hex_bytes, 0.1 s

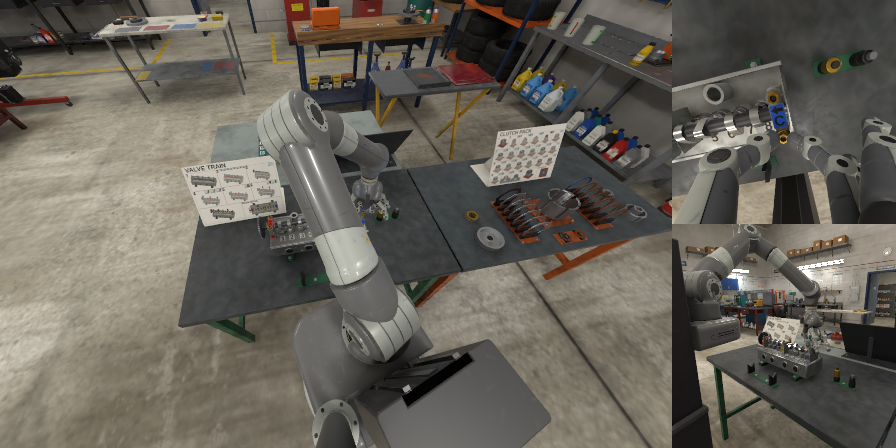R 119 754 603, 0 100 0, 100 0 -9, 8, tips 0 -18 175, 30 107 171, 0 14 178, -30 94 176. Base. Head -26 55. Camera 959, 0 82 58, 100 0 0

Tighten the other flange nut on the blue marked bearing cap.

7FD7FF7FA800802ACDFFF800800800800800800800800800800800800800800800800800
